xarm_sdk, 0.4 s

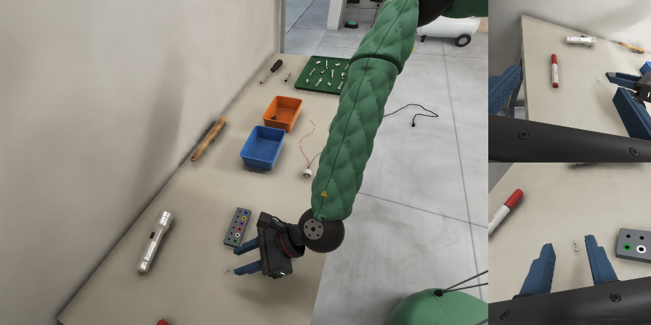R 827 232 66, 73 40 -56, 48 -88 0, 36. L 681 510 185, 87 -39 -30, -34 -92 22, 110. Camera 679 400 634, 35 -59 -73, -90 -42 -10
right.set_servo_cartesian([827.4, 231.8, 65.9, 179.9, -55.9, 28.9])
right.set_gripper_position(279)
left.set_servo_cartesian([681.1, 509.7, 184.5, 143.7, -67.9, 14.2])
left.set_gripper_position(850)

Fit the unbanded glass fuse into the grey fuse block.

right.set_servo_cartesian([847.2, 239.2, 26.1, 180.2, -56.1, 29.9])
right.set_gripper_position(148)
left.set_servo_cartesian([681.5, 509.8, 184.2, 143.7, -67.9, 14.1])
